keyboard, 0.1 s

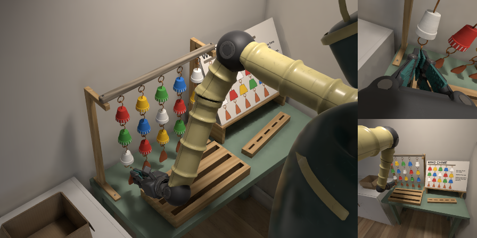R -139 1290 1171, -61 42 67, 74 0 67, 2. Camera 1403, 0 66 75, 100 -1 0

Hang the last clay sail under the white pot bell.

> a4 w6 x2
